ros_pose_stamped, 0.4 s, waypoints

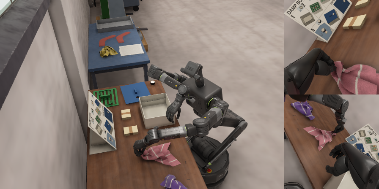R 397 106 149, -1 1 -100, 99 13 -1, 36, tips 15 21 124, 21 73 125, 4 73 125, -12 73 121, -27 75 110. L 715 152 48, 0 0 -100, -60 80 0, 0, tips 16 -39 125, 20 -52 126, 4 -48 126, -13 -48 122, -28 -49 109. Base. Camera 1220 1210 1356, -38 -72 -58, -86 51 -7
right_pose: {position: {x: 0.3969, y: 0.1059, z: 0.1488}, orientation: {x: -0.658, y: -0.753, z: 0.000, w: 0.005}}
right_gripper: {position: 0.0362}
right_thumb: {thumb_x: 0.0153, thumb_y: 0.0214, thumb_z: 0.1241}
right_index: {index_x: 0.0210, index_y: 0.0725, index_z: 0.1251}
right_middle: {middle_x: 0.0038, middle_y: 0.0726, middle_z: 0.1248}
right_ring: {ring_x: -0.0124, ring_y: 0.0728, ring_z: 0.1213}
right_little: {little_x: -0.0273, little_y: 0.0752, little_z: 0.1096}
left_pose: {position: {x: 0.7150, y: 0.1516, z: 0.0480}, orientation: {x: -0.319, y: 0.948, z: 0.001, w: 0.002}}
left_gripper: {position: 0.0000}
left_thumb: {thumb_x: 0.0162, thumb_y: -0.0389, thumb_z: 0.1253}
left_index: {index_x: 0.0204, index_y: -0.0516, index_z: 0.1260}
left_middle: {middle_x: 0.0035, middle_y: -0.0479, middle_z: 0.1256}
left_ring: {ring_x: -0.0127, ring_y: -0.0476, ring_z: 0.1220}
left_little: {little_x: -0.0279, little_y: -0.0493, little_z: 0.1094}
base: {forward: 0.0000, left: 0.0000, turn_left: 0.000}

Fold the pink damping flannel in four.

right_pose: {position: {x: 0.3968, y: 0.1060, z: 0.1488}, orientation: {x: -0.658, y: -0.753, z: 0.001, w: 0.005}}
right_thumb: {thumb_x: 0.0153, thumb_y: 0.0213, thumb_z: 0.1240}
right_index: {index_x: 0.0210, index_y: 0.0731, index_z: 0.1249}
right_middle: {middle_x: 0.0038, middle_y: 0.0726, middle_z: 0.1250}
right_ring: {ring_x: -0.0129, ring_y: 0.0727, ring_z: 0.1214}
right_little: {little_x: -0.0272, little_y: 0.0754, little_z: 0.1096}
left_pose: {position: {x: 0.7148, y: 0.1518, z: 0.0544}, orientation: {x: -0.319, y: 0.948, z: 0.001, w: 0.002}}
left_gripper: {position: 0.0298}
left_thumb: {thumb_x: 0.0148, thumb_y: -0.0217, thumb_z: 0.1240}
left_index: {index_x: 0.0214, index_y: -0.0711, index_z: 0.1253}
left_middle: {middle_x: 0.0038, middle_y: -0.0705, middle_z: 0.1248}
left_ring: {ring_x: -0.0129, ring_y: -0.0714, ring_z: 0.1221}
left_little: {little_x: -0.0283, little_y: -0.0718, little_z: 0.1096}
